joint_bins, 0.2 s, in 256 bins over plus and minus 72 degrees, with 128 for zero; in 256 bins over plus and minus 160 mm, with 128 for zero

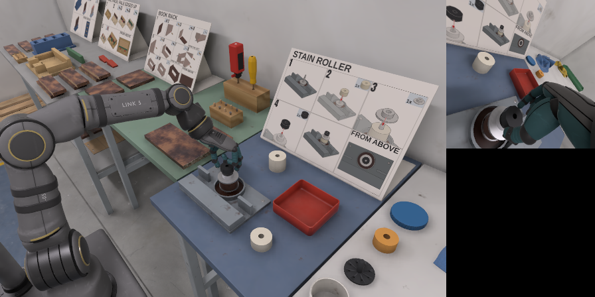R joints 110 -14 108 99 -22 59 69, 488 -41 98, 0 1 -100, 51 -86 -1, 25, tips 13 13 104, 13 65 105, 5 36 62. Torso joints 353. Base. Camera 119 -555 630, 46 65 -60, 77 -63 -9

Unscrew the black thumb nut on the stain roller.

145 106 132 107 145 155 149 81 128 128 128 128 128 128 128 128 128 128 128 128 128
